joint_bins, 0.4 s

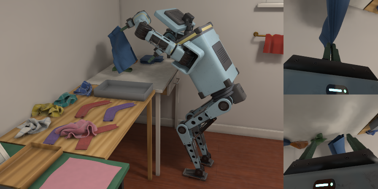R joints 132 15 -90 130 55 -98 103, 451 4 931, 69 11 -71, -16 99 0, 99. L joints 154 16 -92 82 61 -85 75, 675 77 1170, 85 15 -51, -17 98 1, 5. Torso joints 309. Base. Camera -512 2043 1489, 43 -83 -36, -89 -45 -2

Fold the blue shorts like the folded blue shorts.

128 128 127 128 125 128 128 229 127 128 131 127 127 126 126 0 128 128 128 128
